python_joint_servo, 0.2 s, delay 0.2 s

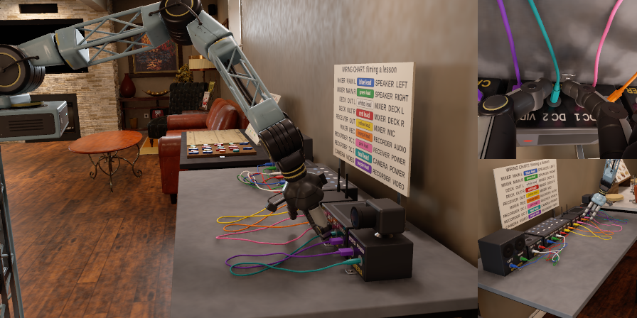R joints 13 71 -36 82 -91 -43 0, 799 -426 47, 42 4 -91, 7 99 7, 11, tips 0 -19 176, 30 125 157, 0 16 178, -30 122 160. Torso joints 644. Camera 285 -1398 469, 29 94 -20, 95 -30 -3
arm.servo_j([0.223, 1.246, -0.623, 1.427, -1.590, -0.750, -0.008])
arm.gripper.move(0.011)
arm.move_thumb(0.000, -0.019, 0.176)
arm.move_index(0.030, 0.125, 0.157)
arm.move_middle(0.000, 0.016, 0.178)
arm.move_ring(-0.030, 0.122, 0.160)
torso.move(0.644)

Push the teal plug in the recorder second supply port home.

arm.servo_j([0.223, 1.249, -0.624, 1.420, -1.593, -0.751, -0.001])
arm.gripper.move(0.000)
arm.move_thumb(0.000, -0.011, 0.173)
arm.move_index(0.030, 0.123, 0.159)
arm.move_middle(0.000, 0.001, 0.173)
arm.move_ring(-0.030, 0.123, 0.159)
